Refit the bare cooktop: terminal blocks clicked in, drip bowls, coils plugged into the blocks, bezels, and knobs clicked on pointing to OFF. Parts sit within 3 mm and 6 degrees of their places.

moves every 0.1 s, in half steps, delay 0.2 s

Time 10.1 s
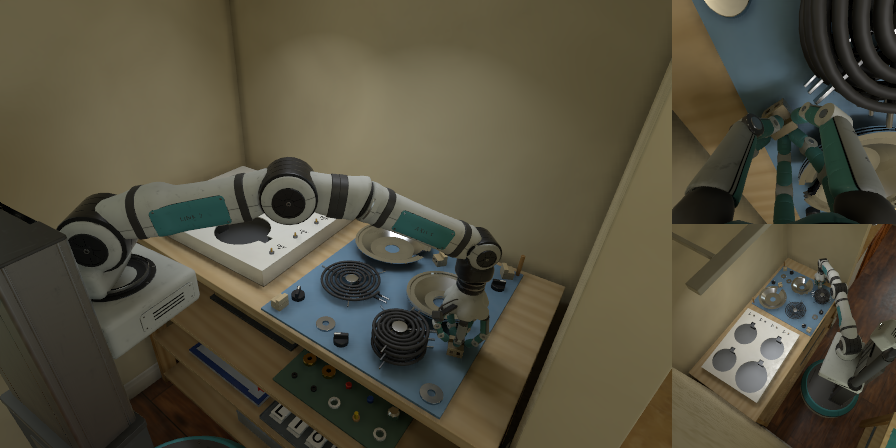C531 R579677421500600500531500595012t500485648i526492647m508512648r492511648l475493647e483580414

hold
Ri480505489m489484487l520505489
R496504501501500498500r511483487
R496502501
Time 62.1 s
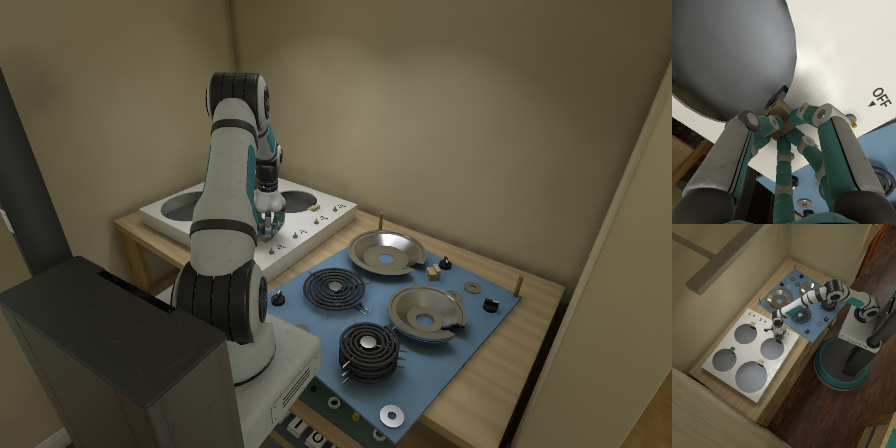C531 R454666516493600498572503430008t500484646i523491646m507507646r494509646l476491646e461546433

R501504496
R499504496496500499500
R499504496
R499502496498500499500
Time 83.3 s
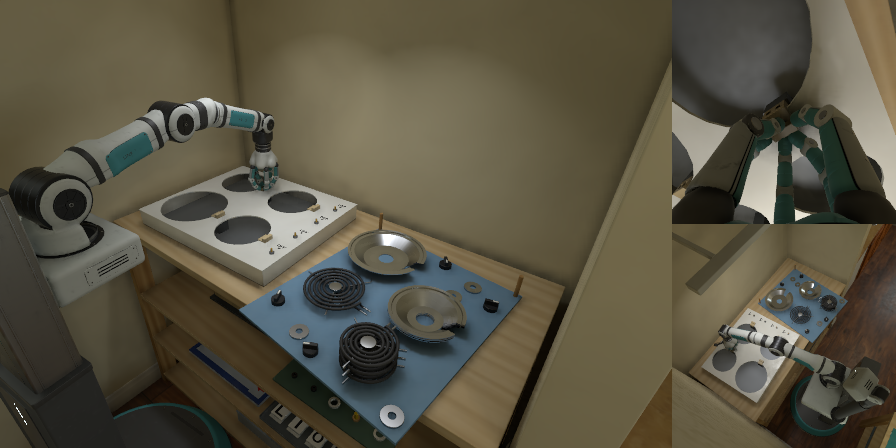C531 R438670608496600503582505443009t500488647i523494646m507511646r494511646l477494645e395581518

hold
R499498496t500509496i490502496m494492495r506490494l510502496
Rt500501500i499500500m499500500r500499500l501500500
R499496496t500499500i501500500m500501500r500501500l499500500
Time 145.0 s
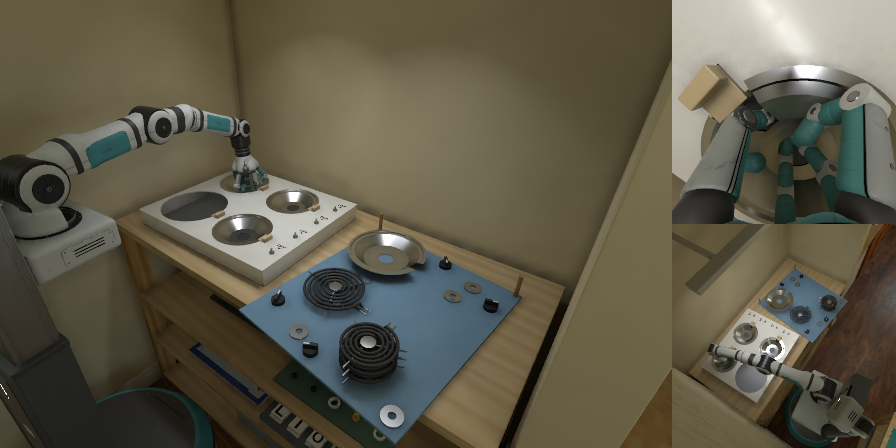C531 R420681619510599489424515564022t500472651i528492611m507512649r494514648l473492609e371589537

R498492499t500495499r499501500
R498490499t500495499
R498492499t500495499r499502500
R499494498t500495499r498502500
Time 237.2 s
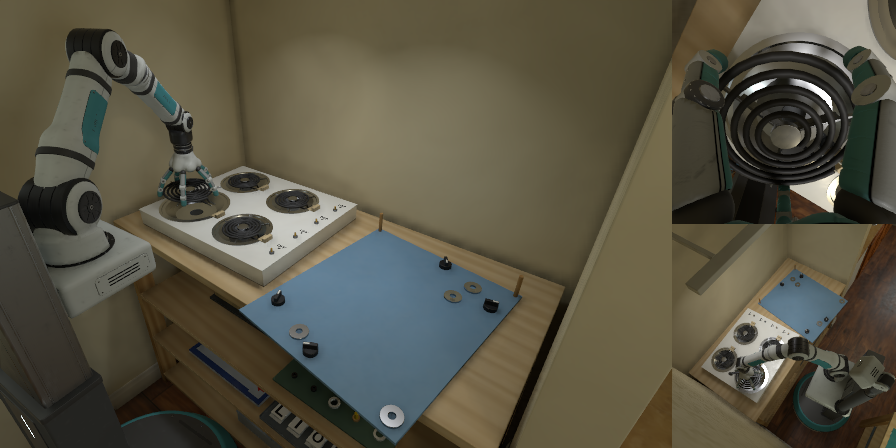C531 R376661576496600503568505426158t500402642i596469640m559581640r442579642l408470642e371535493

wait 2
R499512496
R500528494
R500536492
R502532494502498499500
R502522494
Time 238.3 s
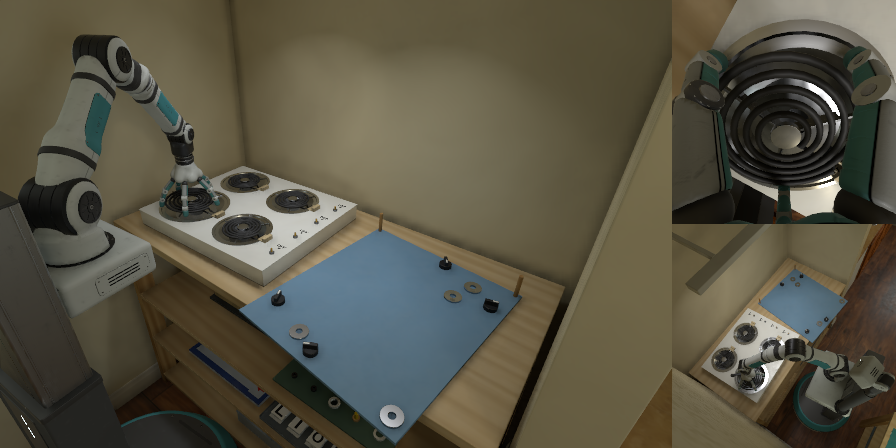C531 R376670575496600504568505427158t500402642i596469640m559581640r442579642l408470642e371539497

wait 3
R503496497
R504494495
R504494495
hold
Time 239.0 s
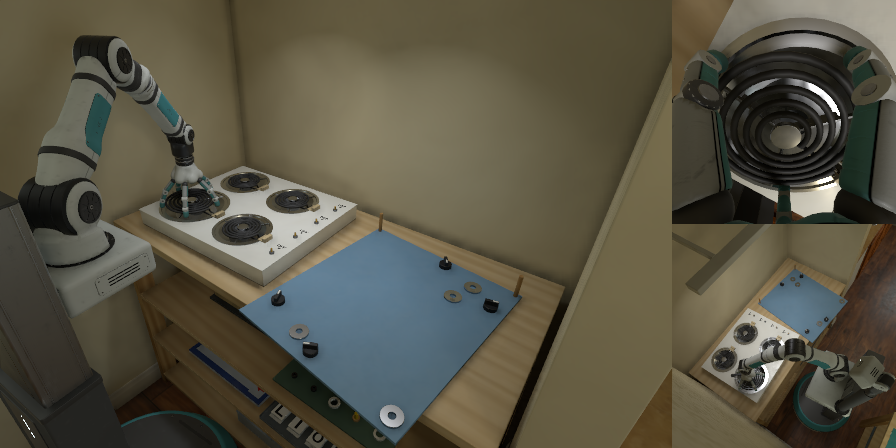C531 R376671575496600504568505427158t500403641i596469640m559581640r443579642l408470642e371539497

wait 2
Rm490486507
R501496496500502500500
R504496495
R506496493
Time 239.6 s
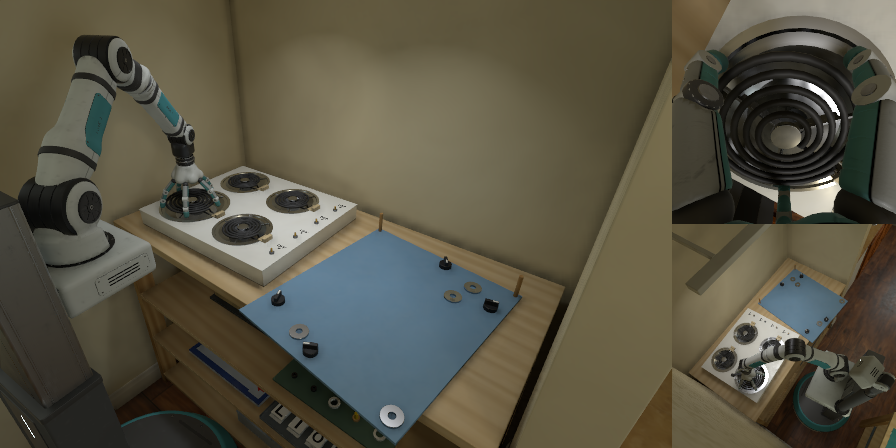C531 R376671575496600504568505427158t500403641i596469640m559581640r443579642l408470642e371539497

R506496493
R507498491498500499500
R509498492
R508498494499500498500
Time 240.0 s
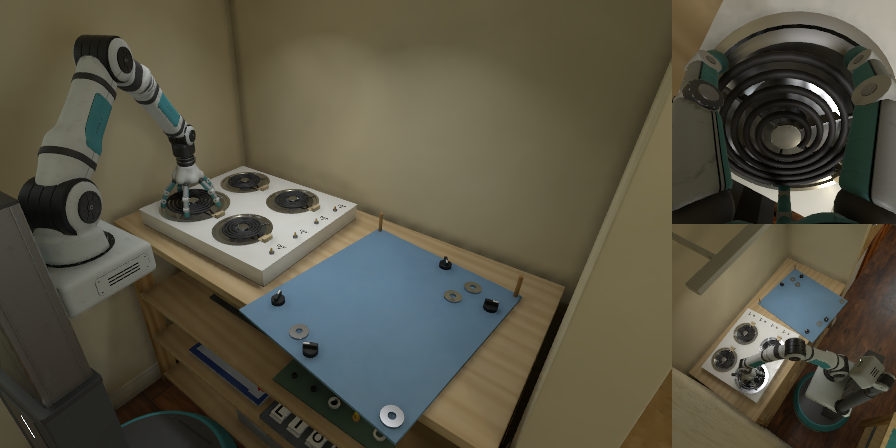C531 R377671574496600503568505426158t500403641i596469640m559581640r443579642l409470642e372539497

R506498493
R504498493499500498500
R504498495499500498500
R503500497499500498500
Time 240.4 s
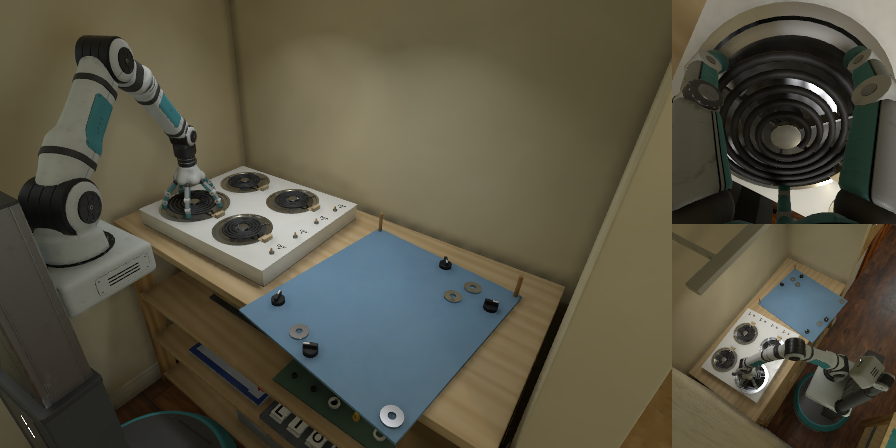C531 R378672573498600502568503426158t500403641i596469640m560581640r443579642l409470642e372539497

R501500496499500498500
hold
Rm490487506l527509508
hold
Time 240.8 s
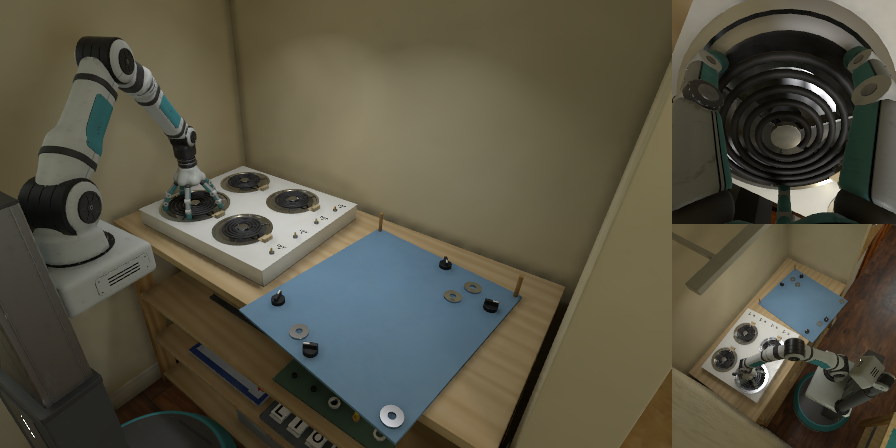C531 R379672573499600501568501426158t500403641i596469640m560581640r443579642l409470642e372540498

hold
R501498498t500507503i487504506m495494504r508488506l513504505
Rt500499500i500500501m500500501r500500501l500500501
Ri501500500m500501500r499500500l499500500
Rt500499500r500500499
Rt500500499i500500499m500500499r500500499l500500499
Rt500499499i500500499m501500499l499500499
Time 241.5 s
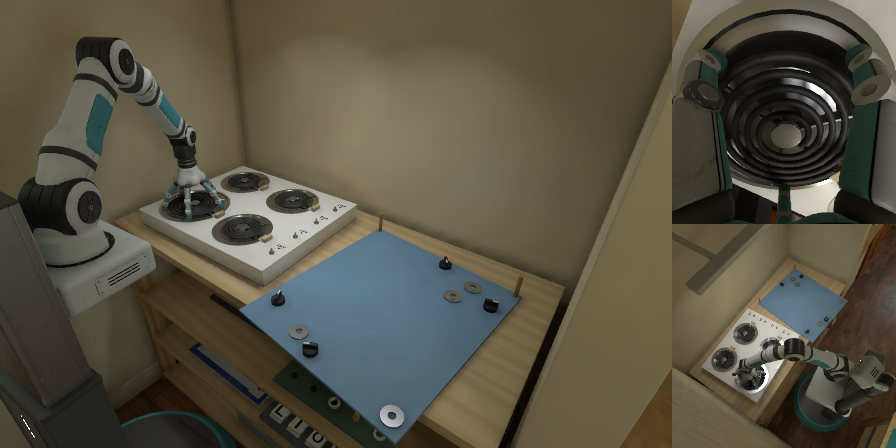C531 R379672573500600500568501426158t500401641i598468639m561583639r442581641l407470642e372540498

Rt500496497i503499497m502503497r498503498l497499497
Ri503499497m502503497r498503498l496499497
Rm501502498r498503498
Rt500498499i501500500m500501500r498502498l496499498
R501488496t500498499i500500501m500500501r498502498l497499498
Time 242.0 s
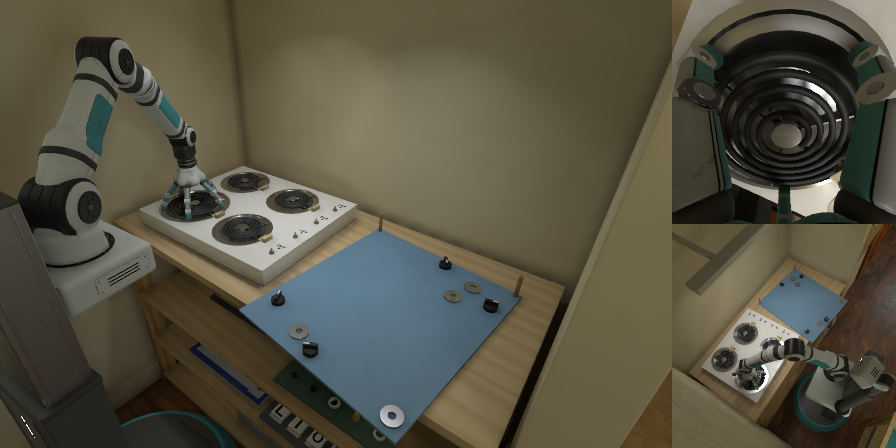C531 R379672573500600501568501426158t500397638i600468636m562585636r440583639l405469639e372540498

R501470496t500498499l497499498
R501458498
R501458498
R501470498
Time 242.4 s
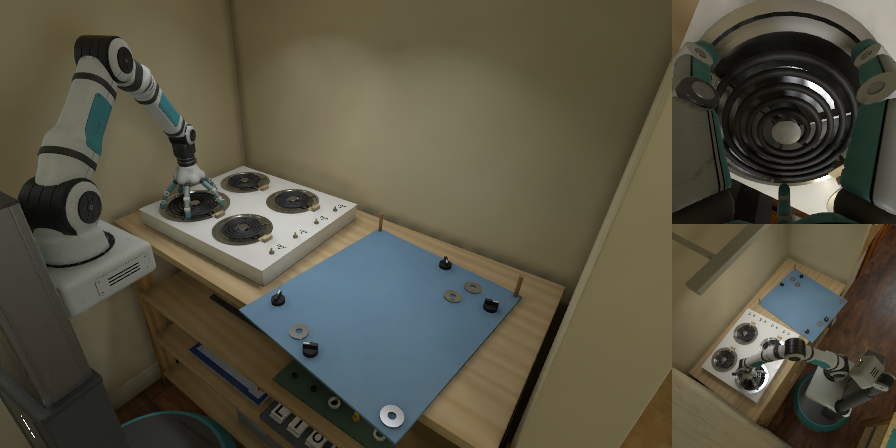C531 R379670573500600501568501426158t500395637i601467636m563586636r438586637l401468637e372538497

R501486496
hold
hold
R505484491t500503502i497501502m498498502r502497502l500500501
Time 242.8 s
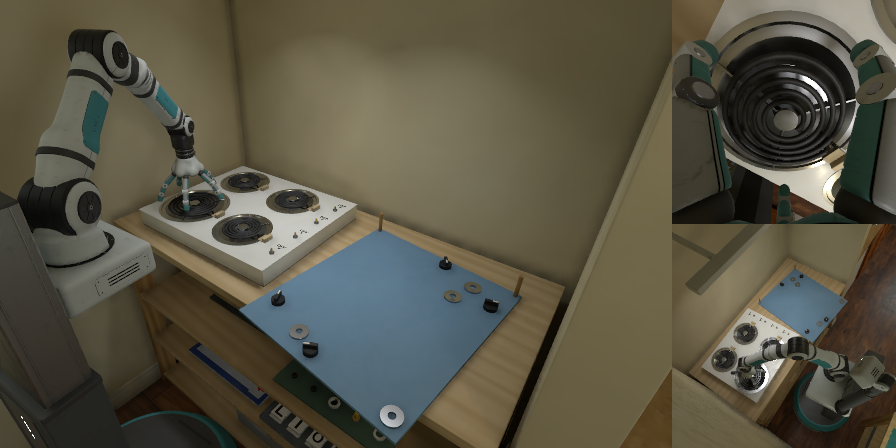C531 R379664573500600501568501426158t500395637i601467637m563586636r438586637l400468636e371536494

R512472481t500506504i493502504m496495504r504494504l504501503
R531468457t500509506i491503506m494492506r505492506l507502505
R552474430t500510507i489503507m493491507r506491507l510503507
R568486409500502500500t500510506i490503506m493491507r506492506l511503507
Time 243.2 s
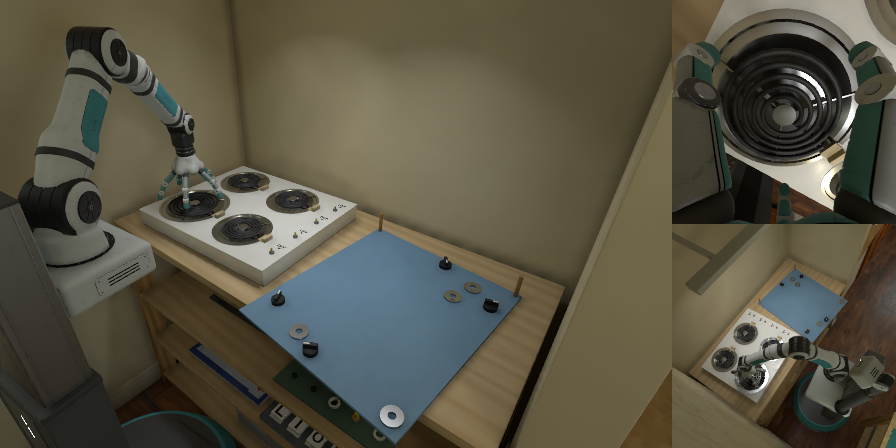C531 R380661571500600501568501426158t500397639i598468638m561584638r440584638l400468637e372534492

R574496401t500510504i490503505m494492505r506492505l511503506
R576504397498502499500t500509502i490503503m494491503r506491503l511504504
R576506397i491503501m494491501r506492501l510504502
R576506397498502499500t500503500i491503500m494491500r506492500l509503501
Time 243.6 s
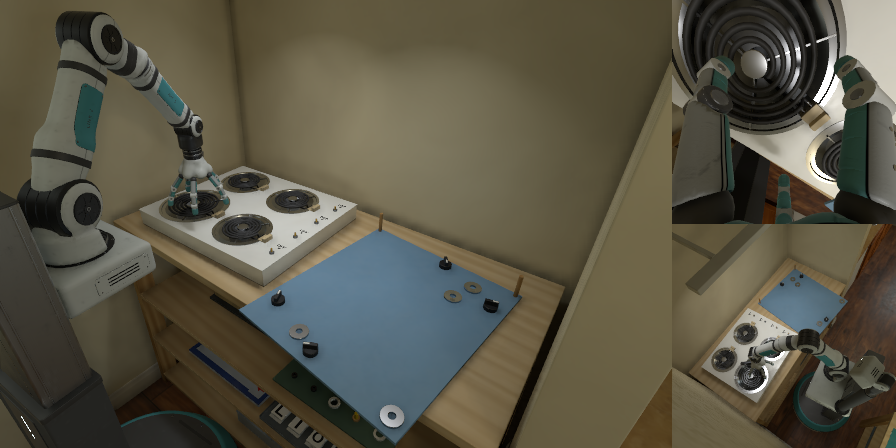C531 R394658553499600501567501426158t500410646i587472645m553574646r446574645l412471645e376526480

R577506397t500503500i491503500m494492500r506492500l509503500
R577508397499502498500t500505500i490503500m494492500r506492500l510503500
R577508397t500507500i490503500m494491500r506491500l510503500
R576506395500502500500t500509500i489503500m493491500r507491500l510503500
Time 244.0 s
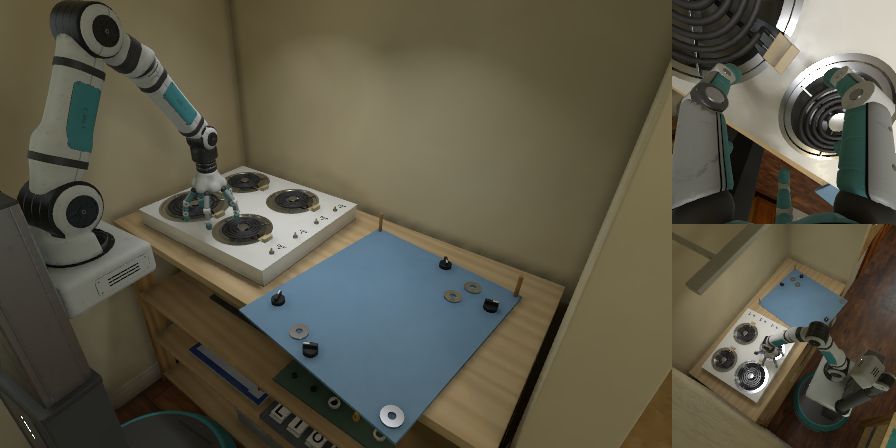C531 R410660531499600501566501425143t500416647i574476647m546562647r454563647l424476647e382521469

R576506395t500510500i489504500m493491500r507491500l510503500
R577506397499502498500t500509500i489504500m493491500r507491500l510503500
R577508397t500509500i489504500m493491500r507491500l510503500
R577508397498502499500t500509500i489503500m493491500r507491500l510503500
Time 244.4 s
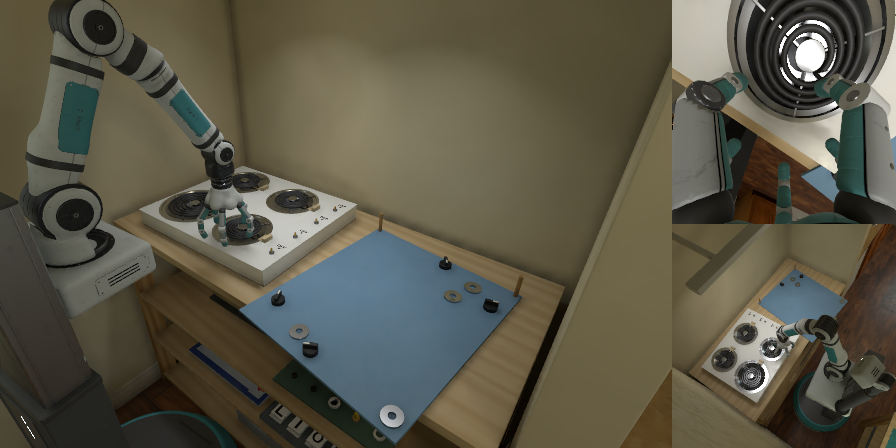C531 R427661509499600501565501424119t500427647i562480647m538552647r462553647l437479647e388518460

R577508397t500509500i489503500m493491500r507490500l511504500
R577506397499502498500t500509500i489504500m493490500r507490500l511504500
R577506397499504498500t500509500i489504500m493490500r507490500l511504500
R577508397t500510500i495502500m497495500r503496500l511504500
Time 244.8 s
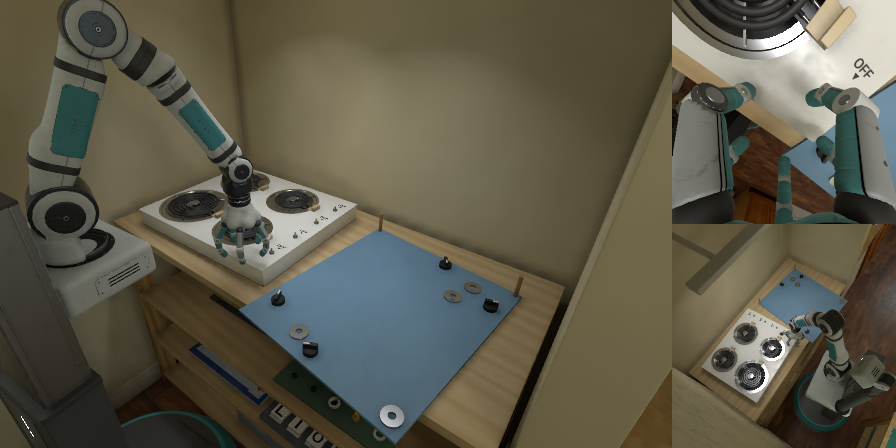C531 R443663486499600501564501423093t500438647i549484647m530541647r470542647l448483647e394518452

R579508398t500510500i495502500m497496500r503496500l506502500
R579508398498502499500t500511500i497501500l505501500
R577508397t500506500
R577510399499502498500t500506500
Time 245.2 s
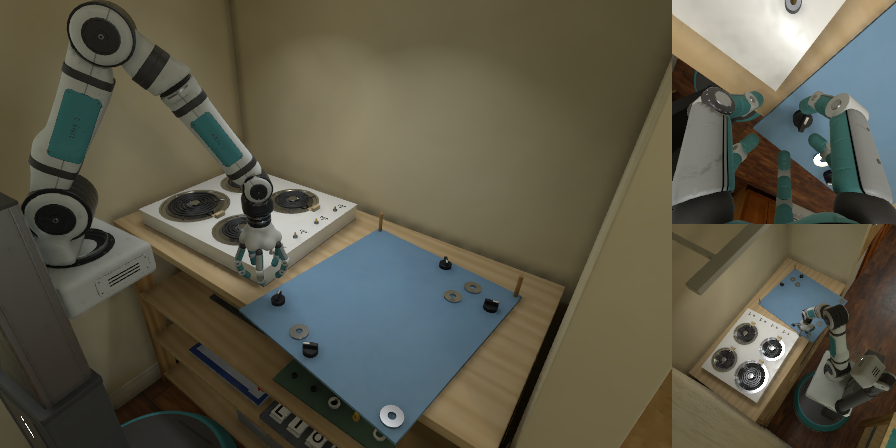C531 R460665464500600501563501422072t500450647i540487647m524533647r476534647l461487647e403520445

R573512405t500504499i496501499m498497499r502496499l504501499
R563516418t500509498i489503497m494491497r506491497l510504497
R549520437498502499500t500502500i500499500m501500500r499500500l499500500
R530522461i503499501m502503501r498503501
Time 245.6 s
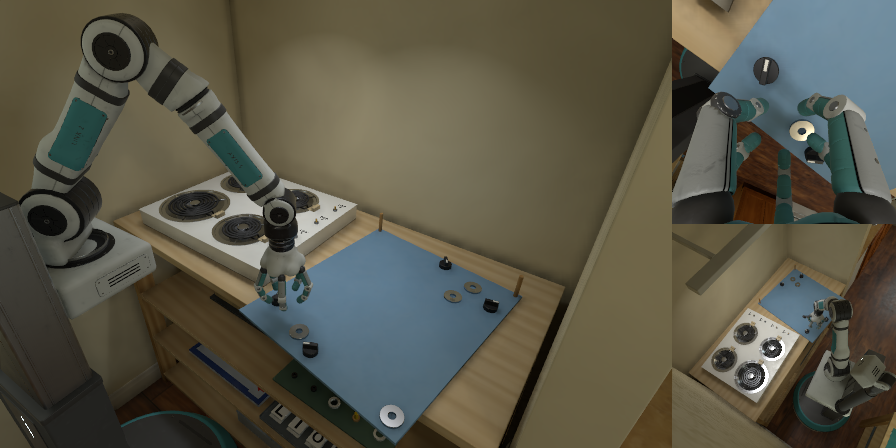C531 R476668442500600501561501421063t500459647i537488647m522531647r477531647l463488647e413525436

R514520481l495498501
R504510495t500499500
R500502500
hold
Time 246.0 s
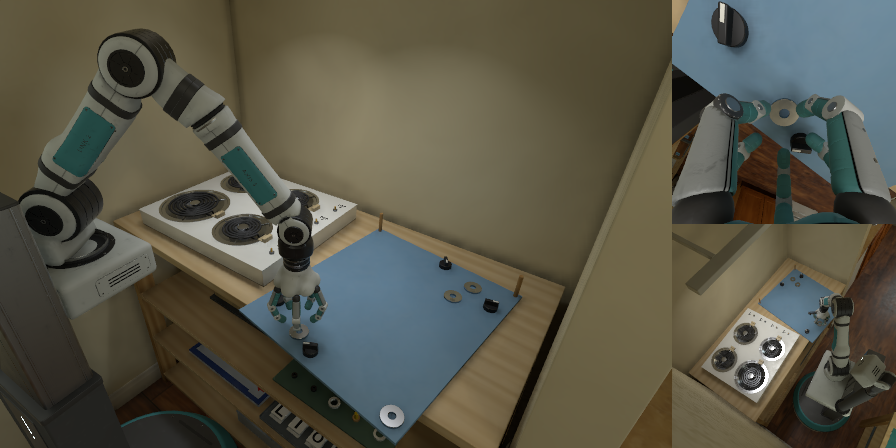C531 R484672432500600500561501420061t500461647i536488647m522531647r477531647l464488647e420530432

hold
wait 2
R498498501
hold
hold
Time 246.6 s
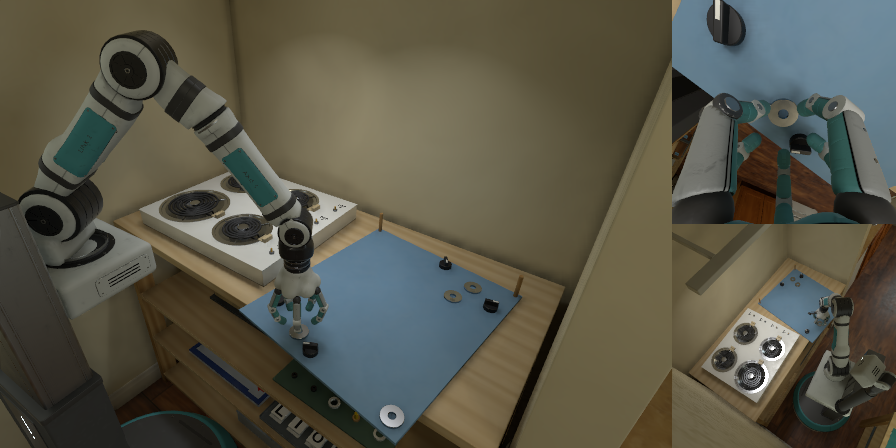C531 R484673432500600500561500420062t500461647i537488647m523532647r477531647l463488647e421531432

hold
R498516499
R498532499
R498542499
R498540499
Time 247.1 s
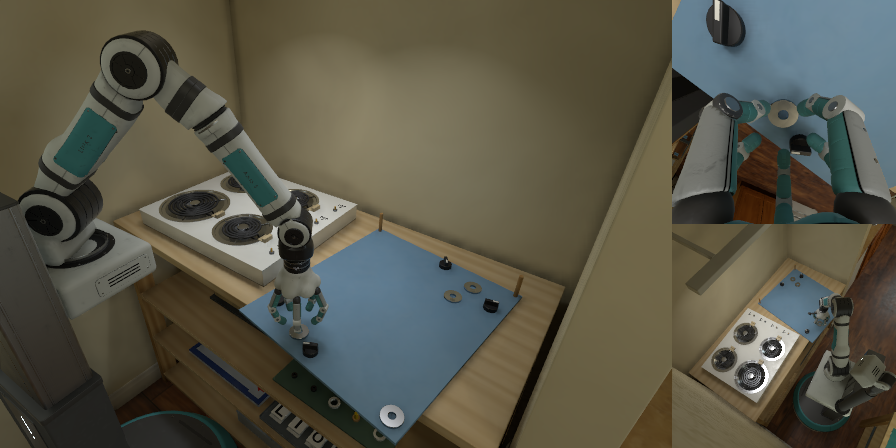C531 R484674433500600500561500420062t500461647i537488647m523532647r477531647l463488647e421531433

R496530499
R496518499
R498508499
hold
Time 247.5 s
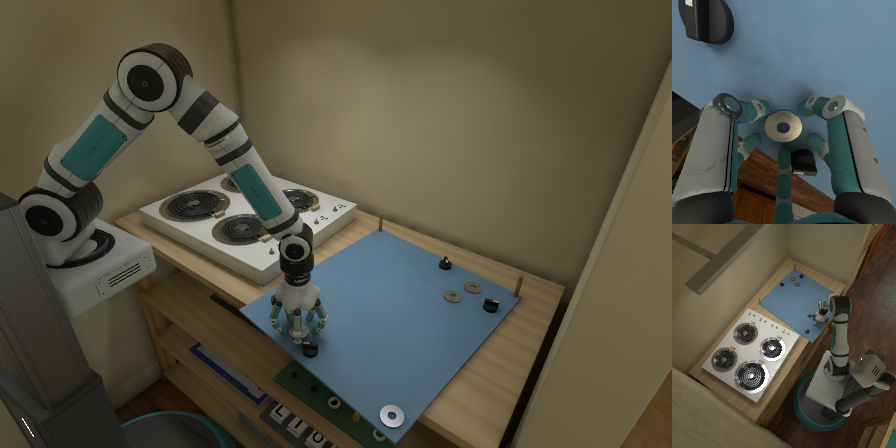C531 R484683433500600500561500420062t500461647i537488647m523532647r477531647l463488647e427536433

hold
Rt500504500i496501500m498497500r502497500l503501500
Rt500505500i495502500m497496500r503496500l505502500
Rt500505500i495502500m497495500r503496500
Rt500505500i495502500m497495500r503496500l505502500
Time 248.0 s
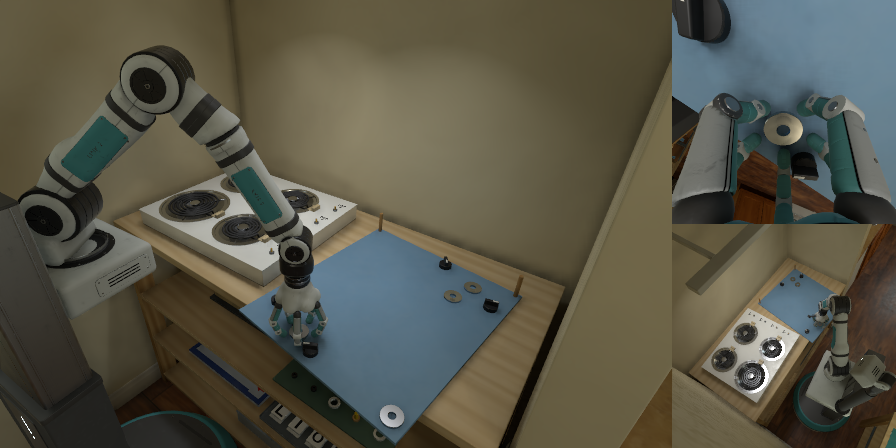C531 R484684433500600500561500420061t500462647i536488647m522531647r477531647l464488647e427536433

Rt500505500i495502500m497495500r503496500l505502500
Rt500505500i495502500m497496500r503496500l505501500
Rt500505500i495502500m497496500r503496500l505501500
Rt500501500i494502500m499499500r502498500l501500500
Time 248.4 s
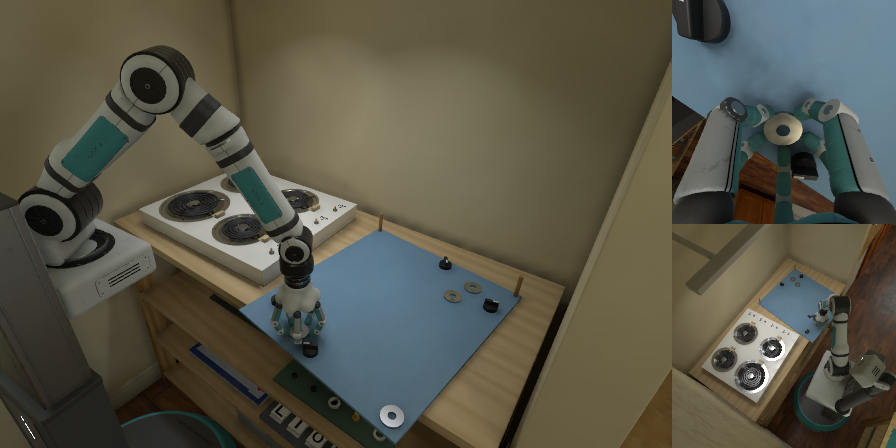C531 R484684433500600500561500420048t500468647i530490647m519526647r481526647l470490647e427536433

Rt500506497i492502496m494492496r506493496l509503496
Ri492502496
hold
Rm496495498r504495498
Rt500502500i494502498m496495498r504495498l507502498
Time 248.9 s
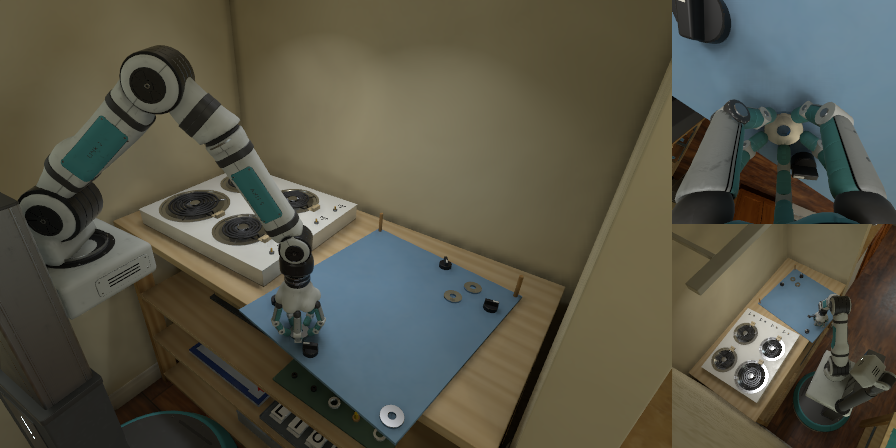C531 R484683433500600500561500420040t500472646i525492646m517522646r483523646l473492646e427536433

Rt500503499i493503497m495494497r504494497l508503497
R496504501i492503497m495493497r505493497l509503497
Rt500504498i491503496m494492496r506492496l510503496
Rt500505498i490504495m493491495r507491495l512504495
Rt500506497i488504494m492490494r507490494l513504494
Rt500507497i487505494m492489494r508489494l514504494
Rt500508496i486505493m491488493r509488493l515505493
R496498501i485505492m490487492r509487492l516505492
R496482501t500509496i484506492m489486492r510486492l517506492
R494462513t500510495i483506491m489485491r511485491l518506491
R485446537t500511495i482506490m488484490l520507490
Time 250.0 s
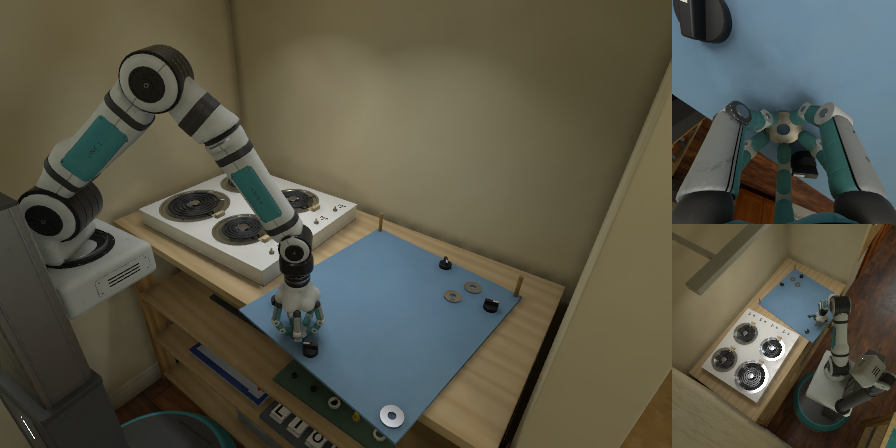C531 R484683433500600500561500420035t500476645i524492645m516521646r484522645l474492646e427536433

R473442565t500512494i481507489r512484490l520507489
R464446589
R459456607
R455464614
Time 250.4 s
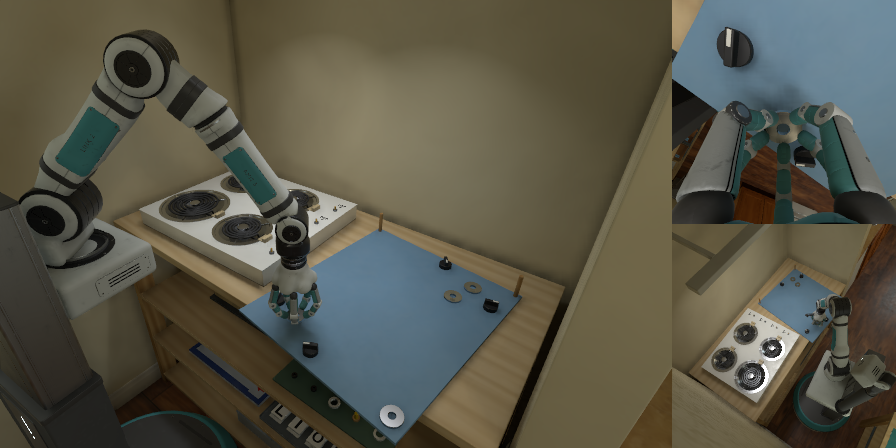C531 R481673440500600500561500420035t500476645i524492645m516521646r484521645l474491646e419529436

R455468614
R455468614
R455468612
R456470610
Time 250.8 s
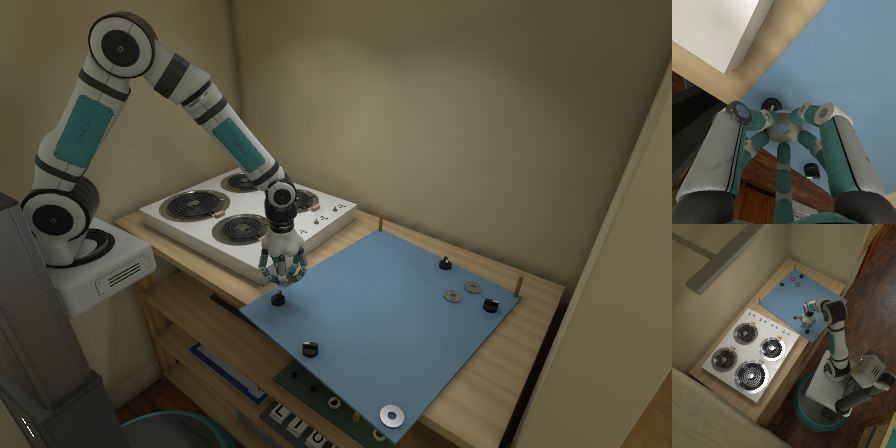C531 R472665465501600500561499420035t500476645i524492645m516521646r484521645l474491646e409524446

R460472601
R467476584
R475482564
R484488541
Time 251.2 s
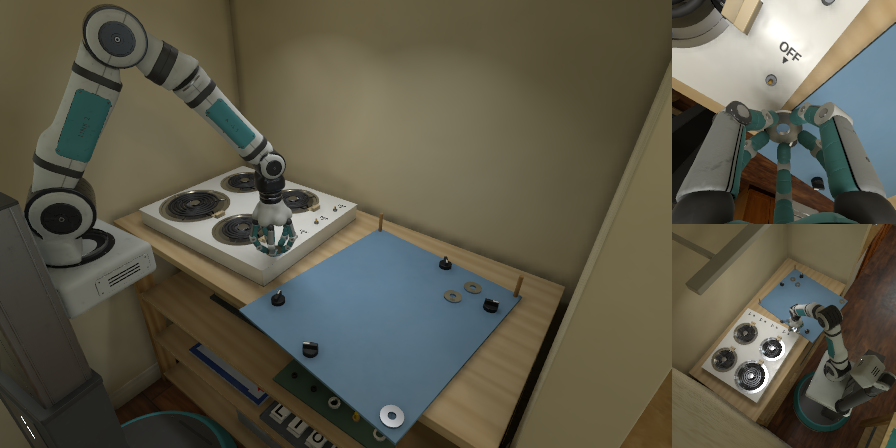C531 R462659489501600499561499420035t500476645i524492645m516521646r484521645l474491646e402522454

R490492520
R496496507
hold
hold
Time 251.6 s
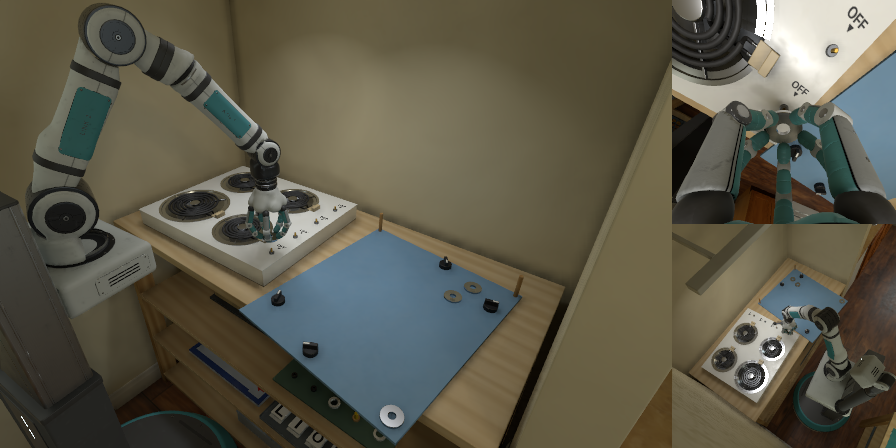C531 R458656499500600500561500420035t500476645i524492645m516521646r484521645l474491646e399522457

hold
hold
R501498496
hold
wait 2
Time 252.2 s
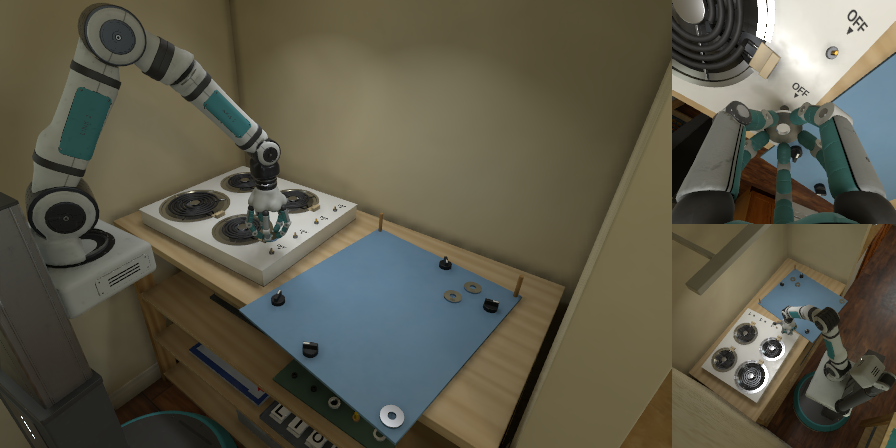C531 R459656499500600500561500421035t500476645i524492645m516521646r484521645l474491646e399522457

R499500498
hold
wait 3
R501512498
R501528498
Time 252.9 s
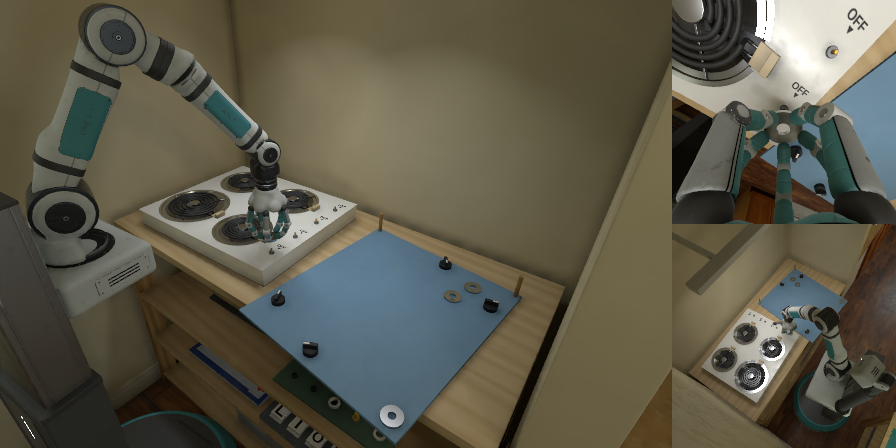C531 R459656499500600500561500420035t500476645i524492645m516521646r484521645l474491646e399522457

R501540496
R501542496502500501500
R501538498
R501530498
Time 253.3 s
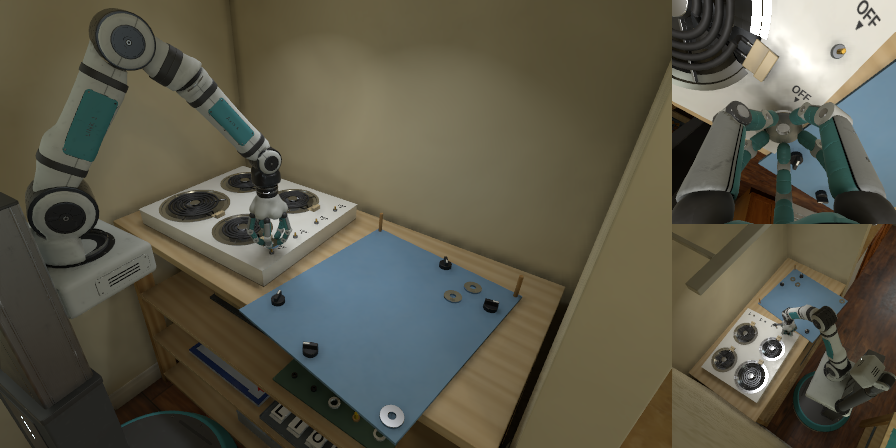C531 R459663499500600500561500421035t500476645i524492645m516521646r484521645l474491646e403524459

R499520498
R499512498
hold
hold
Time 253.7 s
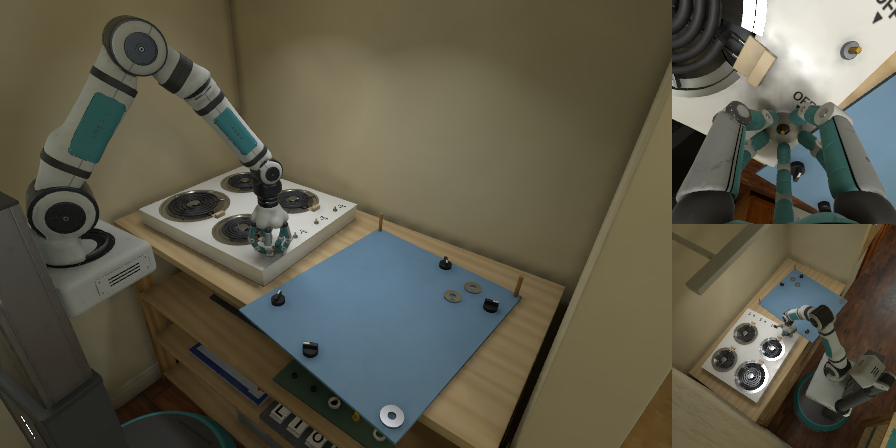C531 R459669499500600501561501420035t500476645i524492645m516520646r484521645l474491646e407527462

hold
Rt500510495i483506491m489486491r511486491l518506491
Rt500501498i494503496m496495496r504494496l508503496
Rt500492501i506499500m503505500r497504500l496499500
Rt500489502i510497501m506509501r495508501l492498501
Rt500489502i511497502m507510502r494510502l490497501
Rt500495501i507498501m504506501r496506501l493498501
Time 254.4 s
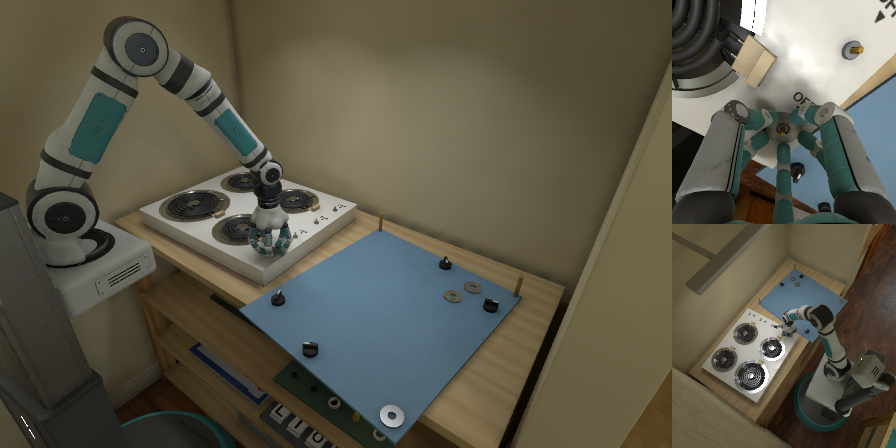C531 R459669499500600501561501420036t500474644i525492645m516521645r484521645l474491646e407527462

Rl497499500
hold
hold
hold
R499482498t500497500i502499500m501502500r498502500l498499500
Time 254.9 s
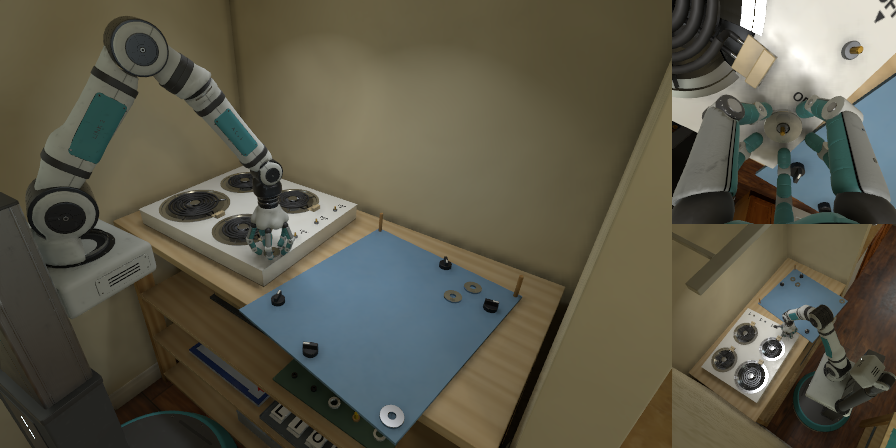C531 R459669499500600501561501420056t500464647i535489646m521529646r479529646l465489646e407527462

R502466492
R514460473
R530464448l499500500
R548478420
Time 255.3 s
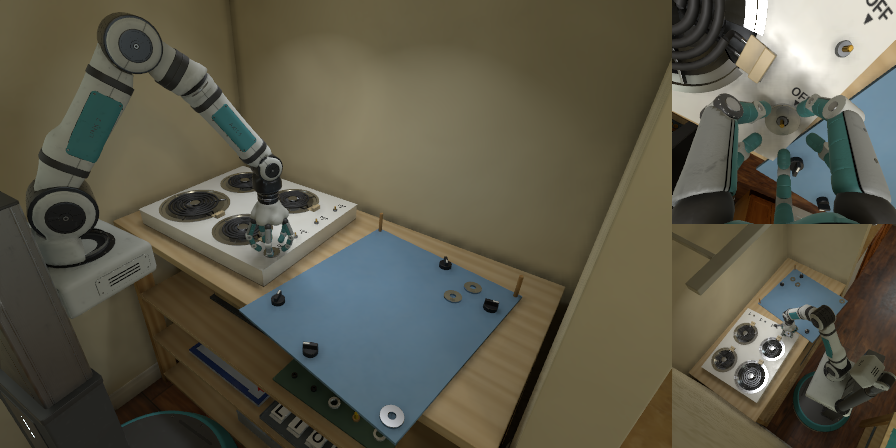C531 R460665498500600501561501421060t500462647i536488646m522531646r477531646l464488646e405526460

R562492401
R566504392
R567508390
R566510388
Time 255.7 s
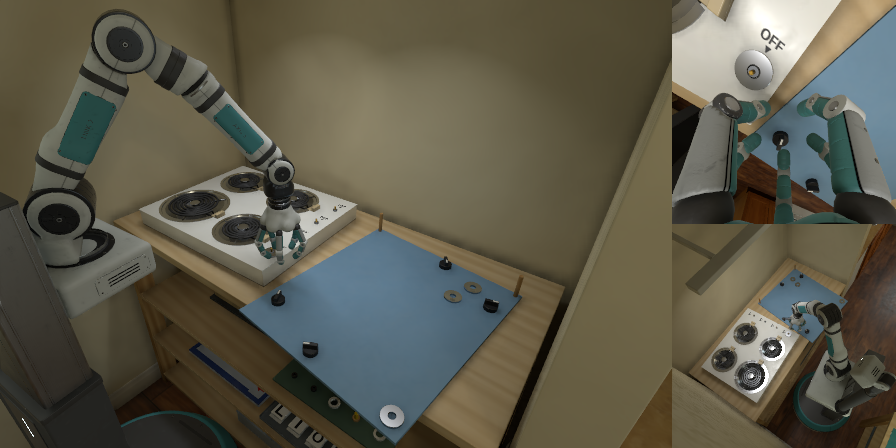C531 R471661480500600501561501421061t500461647i537488646m522531646r477531646l463488646e407524452

R566512388
R567512390
R566510392
R565510392
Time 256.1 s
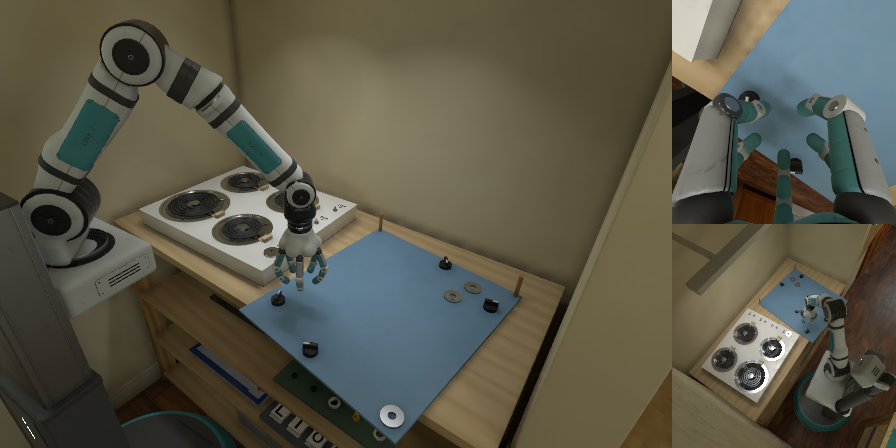C531 R486664456499600501561502421061t500461647i537488646m522531646r477531646l463488646e415527443

R565510390
R565512390
R565512392
R565510392
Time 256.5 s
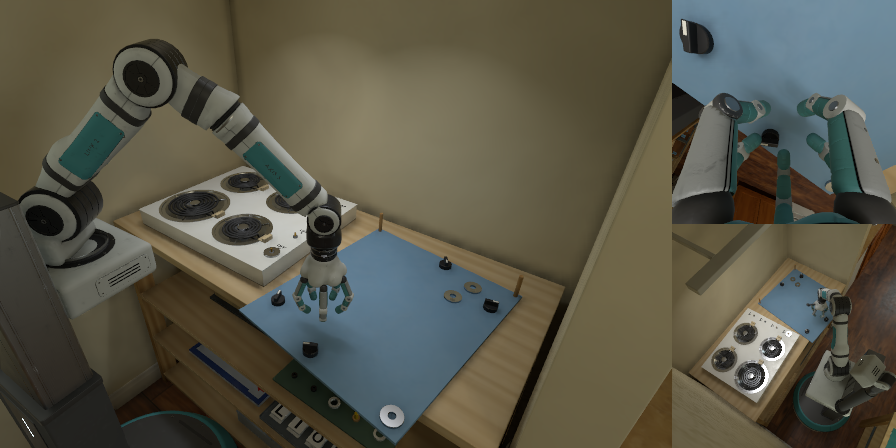C531 R501666432499600501561502421061t500461647i537488646m522531646r477531646l463488646e425534433

R566508392
R565510392497500497500
R565510392
R564510394
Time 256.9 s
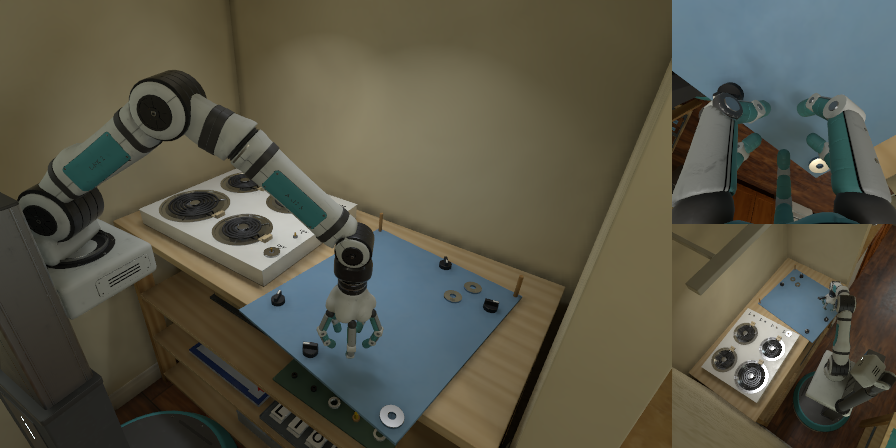C531 R516669408499600501561501421061t500461647i537488646m522531646r477531646l463488646e434545422

R560510399
R552508413
R543506429
R528502452
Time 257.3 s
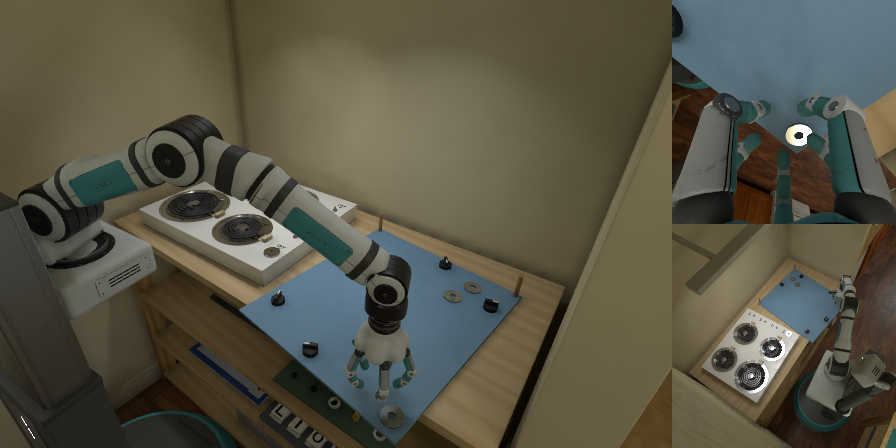C531 R529672385500600500561500420061t500461647i537488646m522531646r477531646l463488646e441560411

R517500471
R508498488
hold
hold
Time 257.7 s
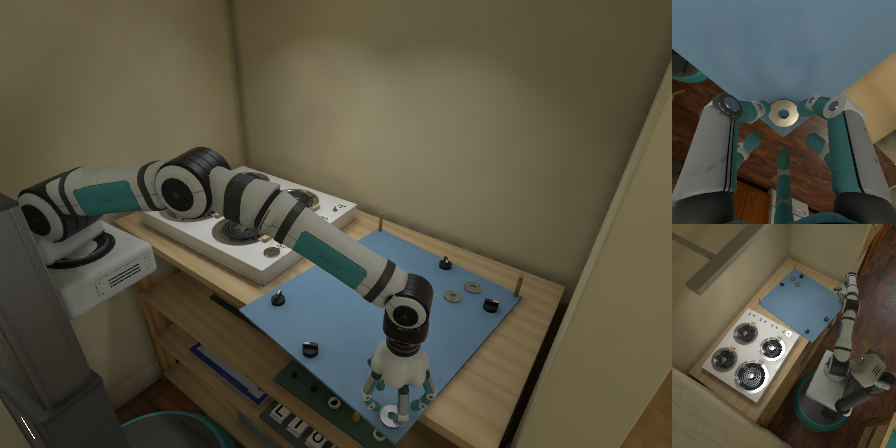C531 R535673375500600500561500421061t500461647i537488646m522531646r477531646l463488646e445572406

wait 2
R497498503
R495498503
R495498503
hold
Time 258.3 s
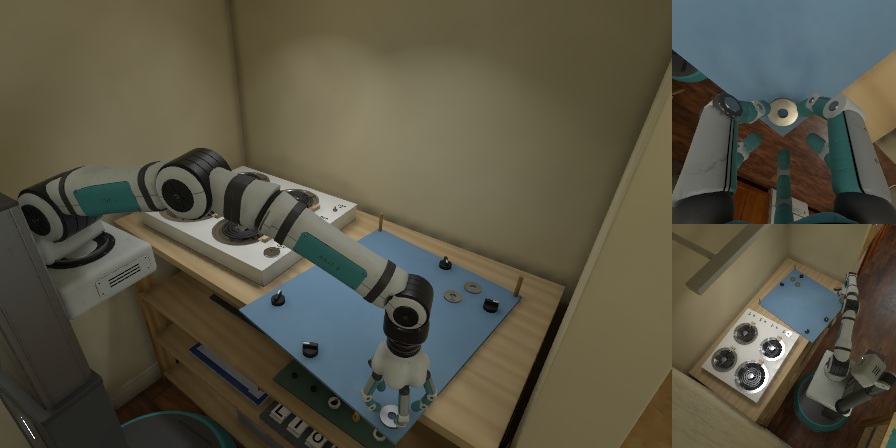C531 R535673375500600500561500421061t500461647i537488646m522531646r477531646l463488646e445573406

hold
R498514501
R498532501
R498542499
